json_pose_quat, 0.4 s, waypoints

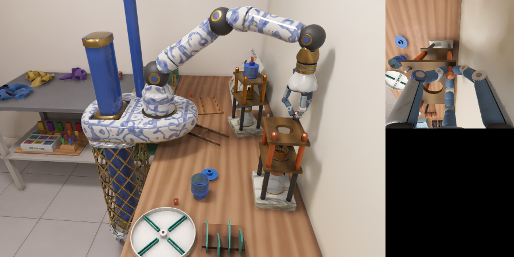R 584 -226 319, 1 -1 -100, 85 -52 2, 12, tips 0 -13 146, 13 7 146, -13 7 146. Base. Camera 287 -1049 762, -6 85 -53, 100 7 -1
{"arm": {"position": [0.584, -0.226, 0.319], "rotation": [0.008, 0.873, 0.488, 0.004], "gripper": 0.012, "thumb": [0.000, -0.013, 0.146], "index": [0.013, 0.007, 0.146], "middle": [-0.013, 0.007, 0.146]}, "base": [0.000, 0.000, 0.000]}

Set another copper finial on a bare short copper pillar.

{"arm": {"position": [0.584, -0.226, 0.311], "gripper": 0.001, "thumb": [0.000, -0.012, 0.146], "index": [0.011, 0.006, 0.145], "middle": [-0.011, 0.006, 0.145]}}
